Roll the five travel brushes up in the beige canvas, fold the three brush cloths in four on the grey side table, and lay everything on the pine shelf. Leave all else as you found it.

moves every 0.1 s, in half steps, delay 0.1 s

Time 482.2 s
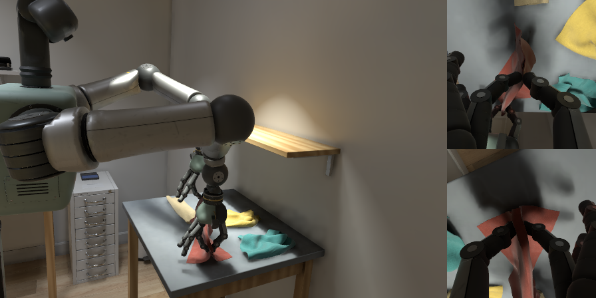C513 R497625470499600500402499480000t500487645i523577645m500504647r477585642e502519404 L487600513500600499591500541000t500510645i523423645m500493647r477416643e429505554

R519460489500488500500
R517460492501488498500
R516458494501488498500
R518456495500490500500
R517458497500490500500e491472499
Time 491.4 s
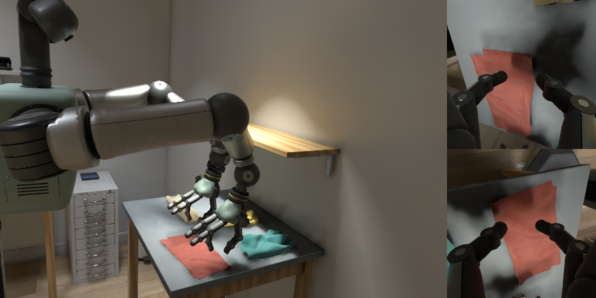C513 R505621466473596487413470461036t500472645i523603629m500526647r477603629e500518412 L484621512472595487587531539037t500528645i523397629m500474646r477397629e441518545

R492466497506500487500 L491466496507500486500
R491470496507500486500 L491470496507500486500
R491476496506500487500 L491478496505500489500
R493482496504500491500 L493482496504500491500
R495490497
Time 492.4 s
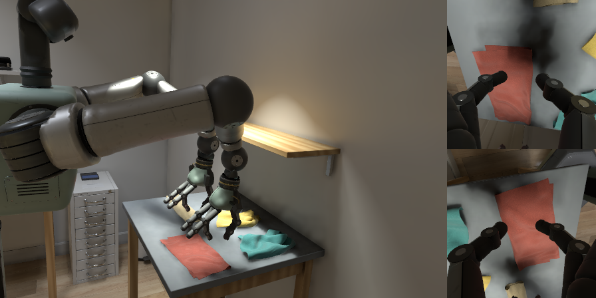C513 R503612465487599494410486459036t500472645i523603629m500526647r477603629e500511403 L483612511487599494590515540037t500528645i523397629m500474646r477397629e434511552

R485500509501522498500t500492500m500508500 L483494522
R483500511501528498500 L481494528502500497500e479488517
R483500511501530496500 L481494528
R483500511501530496500e501504503 L482494527502500497500
R485502512501530498500 L482494527
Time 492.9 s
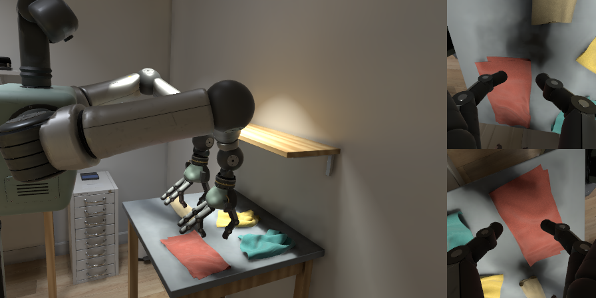C513 R500612468488599497403488480050t500466645i523603629m500533647r477603629e501513402 L479611518489599495591512540037t500528645i523397629m500474646r477397629e429508556

R484502513501530498500 L482494527499500497500
R483502511499528497500 L484494525501500496500
R486502510499528497500 L483494522
R485504512501530498500 L484494521501500498500
R485504512501530498500 L487494520501500498500
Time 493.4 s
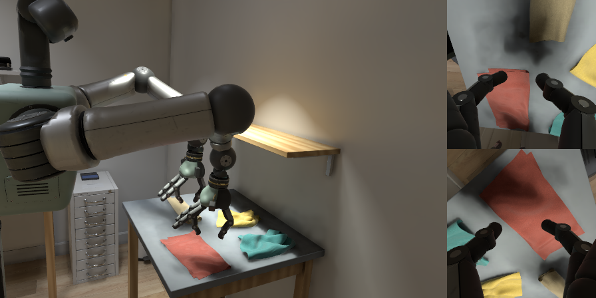C513 R497613471490600500401490508052t500465645i523603629m500534647r477603629e501515402 L475610525492600496591509540037t500528645i523397629m500474646r477397629e422507562

R486504510499528497500 L487496520502500497500
R485504509499528497500 L485496519
R485504509499528497500 L486494517502498497500
R486504510499528497500 L487494516
R488506511499528497500 L488496514502500497500
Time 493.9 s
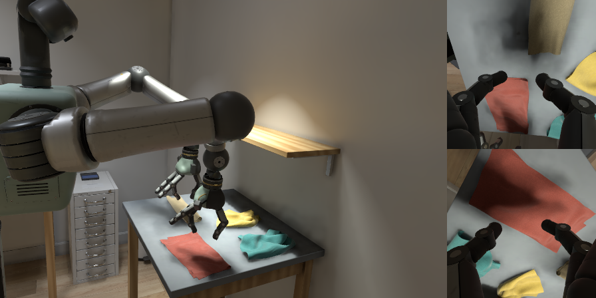C513 R493614475493600502406492534052t500465645i523603629m500534647r477603629e501518404 L472609531494600497591506541037t500528645i523397629m500474646r477397629e416507566

R488506511500530500500 L488496514
R488508511498534499500e499508516 L490496512501500498500
R485508512499536497500e494494524 L489496510502500497500
R484510513499536497500e492492526 L490494508
R487512513499538497500e495502523 L490494508502500497500
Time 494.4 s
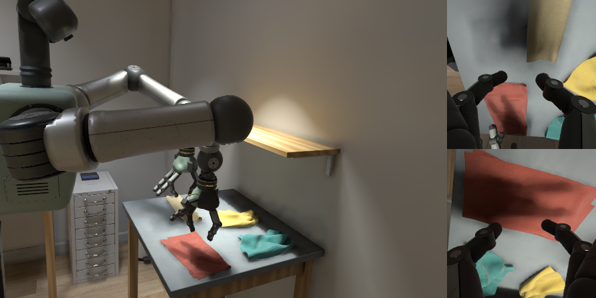C513 R490617478495600503421494561052t500465645i523603629m500534647r477603629e501519408 L469608535497600499591503541037t500528645i523397629m500474646r477397629e412507569

R488516511498536499500 L492496509
R489518510498532499500 L492496509501500498500
R490522508498526499500 L493496507501500498500
R492526505499520497500 L491496506501500498500
R494528501 L493498507501500498500
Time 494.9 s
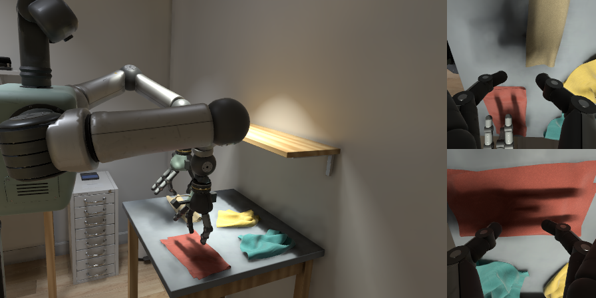C513 R487621482497600503443496582052t500465645i523603629m500534647r477603629e500522413 L467607538499600500591501541037t500528645i523397629m500474646r477397629e408507571

R497530498500504500500 L495498508
R498534496 L494498506
R499532497 L495498504
R498520499
L498498499
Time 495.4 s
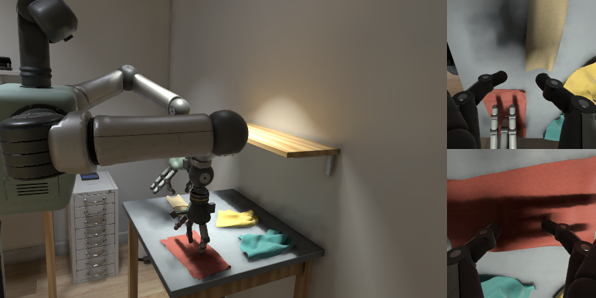C513 R487630482498600502448497585052t500465645i523603629m500534647r477603629e500529415 L466607540500600500591500541037t500528645i523397629m500474646r477397629e406507572

hold
hold
hold
R499502497
R499504497
R499506497
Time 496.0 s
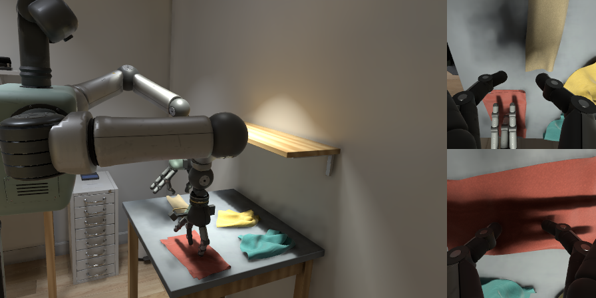C513 R487632482498600502448497585052t500465645i523603629m500534647r477603629e500529415 L466607540500600500591500541037t500528645i523397629m500474646r477397629e406507572

R498506499
R498504499
R499504497
R499504497
R499504497
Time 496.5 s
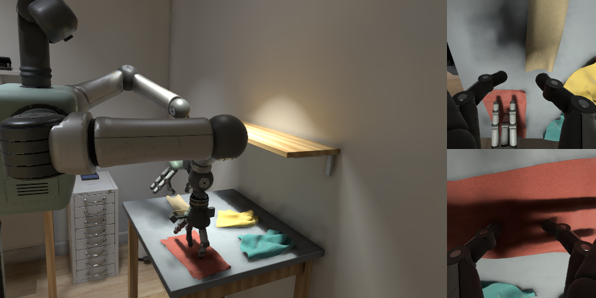C513 R487633482498600502448497585052t500465645i523603629m500534647r477603629e500531416 L466607540500600500591500541037t500528645i523397629m500474646r477397629e406507572

R498504499
hold
hold
hold
Rt500504500m500496500
Rt500505500m500495500
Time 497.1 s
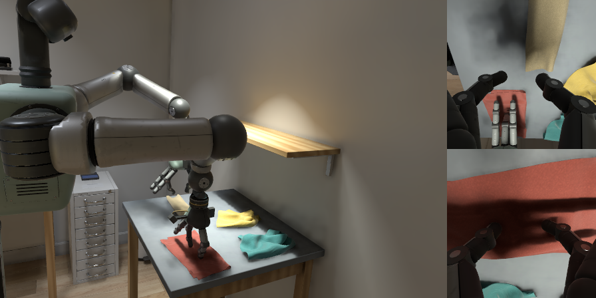C513 R487633483498600502448498585052t500464645i523603629m500534647r477603629e500531416 L466607540500600500591500541037t500528645i523397629m500474646r477397629e406507572

Rm500495500
Rt500505500m500495500
Rt500505500m500495500
Rt500505500m500495500
Rt500505500m500495500
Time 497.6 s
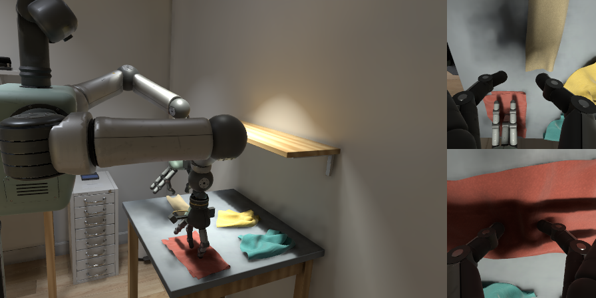C513 R487633482499600502448498585041t500469645i523603629m500527647r477603629e500531416 L466607540500600500591500541037t500528645i523397629m500474646r477397629e406507572

Rt500505500m500495500
Rt500505500m500495500
Rt500505500m500495500
Rt500505500m500495500
Rt500505500m500495500
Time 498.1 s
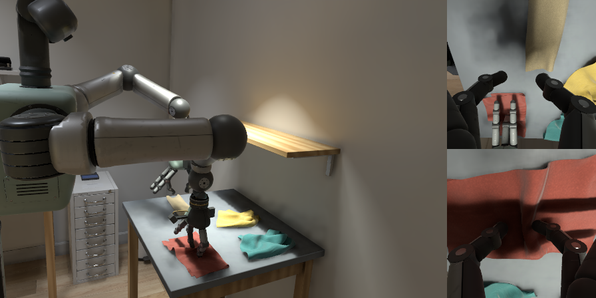C513 R487633483498600502448498585031t500473645i523603629m500521647r477603629e500531416 L466607540500600500591500541037t500528645i523397629m500474646r477397629e406507572

Rt500505500m500495500
Rt500505500m500495500
R498504496t500505500m500495500
Rt500505500m500494500
Rt500505500m500494500
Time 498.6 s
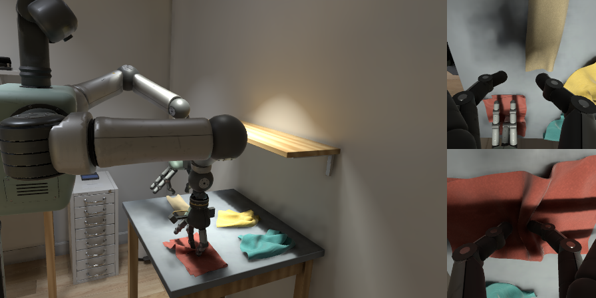C513 R487633482498600502448497585018t500479645i523603629m500515647r477603629e500531416 L466607540500600500591500541037t500528645i523397629m500474646r477397629e406507572

Rt500505500m500494500
Rt500504500m500494500
Rt500504500m500494500
Rt500505500m500494500
Rm500494499
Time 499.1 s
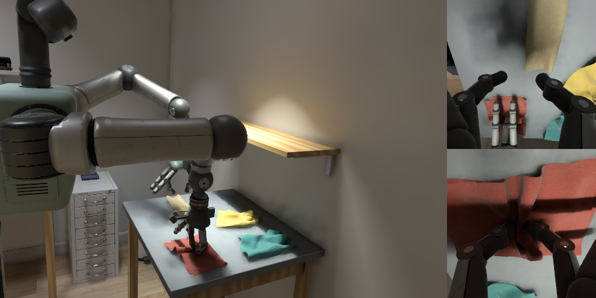C513 R487633483498600502448497585006t500484645i523603629m500508647r477603629e500531416 L466607540500600500591500541037t500528645i523397629m500474646r477397629e406507572

R499502497t500505500m500493499
R499504497t500505500m500498499
Rt500501500m500497499
R498504496t500511496i500498502m500483492r500497502
Rt500519490i500495504m500469481r500494505
Rt500526485i500494505m500461472r500494505
Ri500494505r500494505
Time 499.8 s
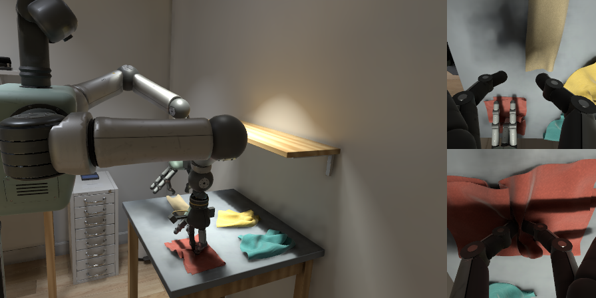C513 R486633483498600503448497585002t500487645i523602630m500506647r477601630e500531416 L466607540500600500591500541037t500528645i523397629m500474646r477397629e406507572

Rt500525486i500494505r500494505
Ri500494505r500493505
Ri500493505r500493504
Rr500493504
Rr500493504
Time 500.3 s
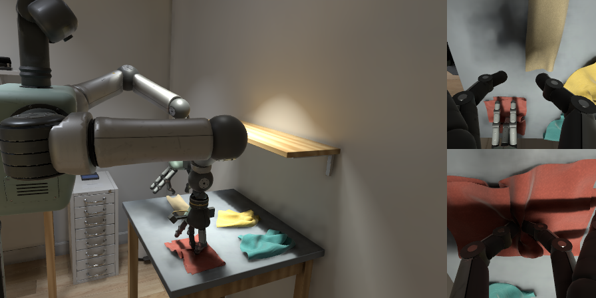C513 R486633483498600503448497585001t500488645i523592638m500506647r477591638e500531416 L466607540500600500591500541037t500528645i523397629m500474646r477397629e406507572

R499504497i500497502r500493504
Ri500497502r500493504
Ri500497502r500493503
Rr500495503
hold
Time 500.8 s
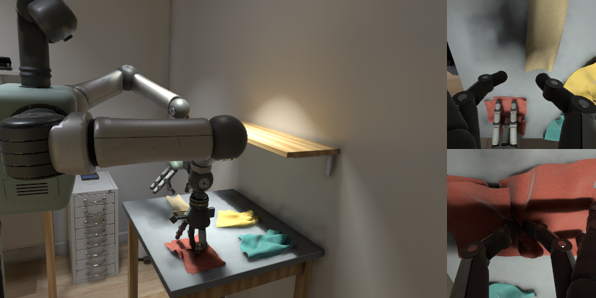C513 R486633483498600503448497585001t500488645i523587641m500506647r477581643e500531416 L466607540500600500591500541037t500528645i523397629m500474646r477397629e406507572

hold
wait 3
Ri500501499
hold
Ri500500499
Ri500498501
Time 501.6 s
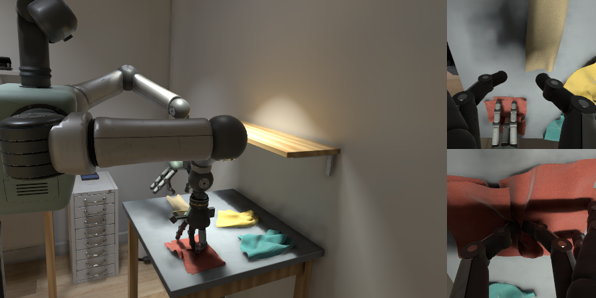C513 R486633483498600503448497585001t500488645i523586641m500506647r477578645e500531416 L466607540500600500591500541037t500528645i523397629m500474646r477397629e406507572

Ri500496502
Ri500494503
Ri500496502
Ri500497502
Ri500497501
Ri500498501
R499496497i500499500
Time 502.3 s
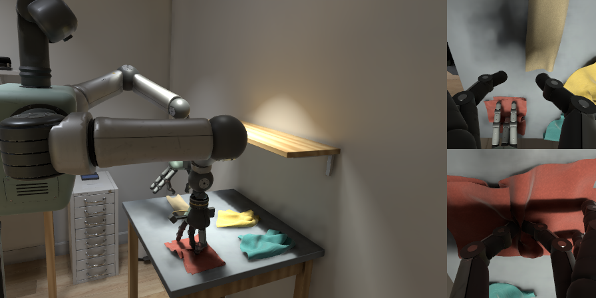C513 R486633483498600503448497585001t500488645i523579645m500506647r477578645e500531416 L466607540500600500591500541037t500528645i523397629m500474646r477397629e406507572

R499488497i500499500
R499480497
R499468497
R498462496
R497460498
